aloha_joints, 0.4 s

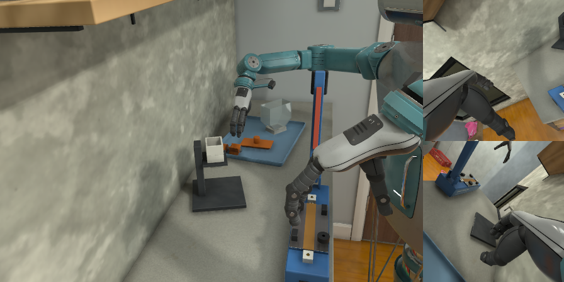R joints 75 70 -63 99 117 -58 -58, 514 -277 130, 16 17 -97, 27 94 21, 44, tips 15 18 125, 21 76 125, 4 76 125. L joints 81 84 -26 126 90 -98 39, 406 375 316, 0 0 -100, -100 0 0, 96, tips 15 12 123, 21 -106 124, 4 -106 125. Torso joints 232. Base. Camera 543 755 619, 5 -89 -45, -100 -2 -7
[1.412, 1.467, -0.461, 2.191, 1.566, -1.713, 0.672, 1.00, 0.015, 0.012, 0.123, 0.021, -0.106, 0.124, 0.004, -0.106, 0.125, 1.305, 1.215, -1.093, 1.732, 2.048, -1.014, -1.010, 0.45, 0.015, 0.018, 0.125, 0.021, 0.076, 0.125, 0.004, 0.076, 0.125, 0.232, 0.000, 0.000, 0.000]

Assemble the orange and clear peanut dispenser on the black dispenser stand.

[1.411, 1.468, -0.461, 2.192, 1.566, -1.712, 0.672, 1.00, 0.015, 0.012, 0.123, 0.021, -0.106, 0.124, 0.004, -0.106, 0.125, 1.202, 1.133, -1.041, 1.310, 2.223, -1.112, -1.290, 0.46, 0.015, 0.017, 0.125, 0.021, 0.076, 0.125, 0.004, 0.076, 0.125, 0.232, 0.000, 0.000, 0.000]
